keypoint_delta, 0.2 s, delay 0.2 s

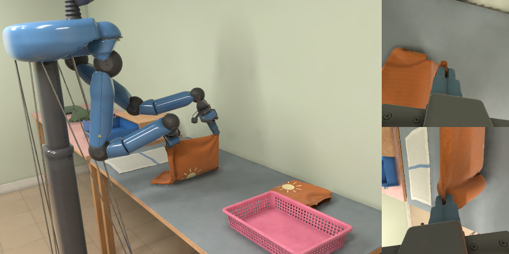R -134 535 1725, -12 67 73, 50 68 -54, 4. L 97 531 1883, 38 91 14, 52 -9 -85, 4. Base. Camera 759, -2 25 97, 100 6 0

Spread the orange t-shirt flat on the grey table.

R490500515502503497498497501 L490500515502500496498500504 B501484500
